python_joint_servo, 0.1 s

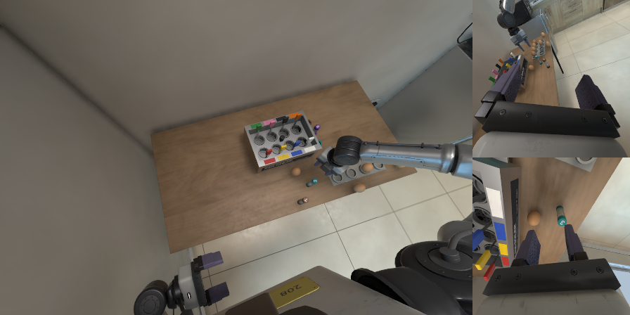R joints 25 79 -71 115 56 -56 -67, 292 -431 176, 0 -1 -100, -93 -38 0, 44. L joints -45 3 -2 139 81 -92 60, 111 64 311, -8 -98 -18, -82 16 -54, 94. Torso joints 559. Base. Camera 211 -20 901, 32 -12 -94, -36 -93 0
right.servo_j([0.432, 1.373, -1.243, 2.012, 0.970, -0.975, -1.164])
right.gripper.move(0.044)
left.servo_j([-0.782, 0.052, -0.030, 2.427, 1.411, -1.603, 1.054])
left.gripper.move(0.094)
torso.move(0.559)
base.move(0.000, 0.000, 0.000)

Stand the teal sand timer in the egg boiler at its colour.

right.servo_j([0.363, 1.329, -1.285, 2.000, 0.849, -0.914, -1.135])
